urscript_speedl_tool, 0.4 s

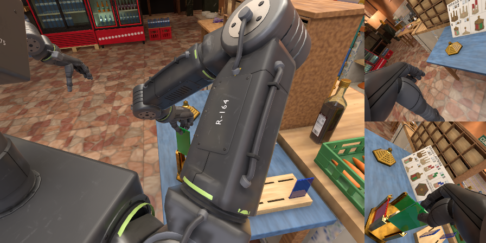R -25 412 501, 13 99 3, 64 -11 76, 0, tips 12 33 104, 20 45 105, 5 46 105, -9 36 47, -18 35 43. L -382 297 656, 0 100 0, -36 0 -93, 81, tips 13 10 103, 18 -89 104, 3 -90 105, -11 -90 102, -24 -88 86. Base. Camera 683, -4 60 80, 100 6 0

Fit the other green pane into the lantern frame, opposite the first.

speedl(in_tool([0.002, -0.002, 0.021, 0.00, 0.00, 0.00]), a=5) # right
rq_move(255) # right
set_thumb([0.000, 0.000, 0.000]) # right
set_index([0.000, 0.000, 0.000]) # right
set_middle([0.000, 0.000, 0.000]) # right
set_ring([0.000, 0.000, 0.000]) # right
set_little([0.000, 0.000, 0.000]) # right
speedl(in_tool([0.000, 0.000, 0.000, 0.00, 0.00, 0.00]), a=5) # left
rq_move(0) # left
set_thumb([0.000, 0.000, 0.000]) # left
set_index([0.000, 0.000, 0.000]) # left
set_middle([0.000, 0.000, 0.000]) # left
set_ring([0.000, 0.000, 0.000]) # left
set_little([0.000, 0.000, 0.000]) # left
set_base([0.000, 0.000, 0.000])
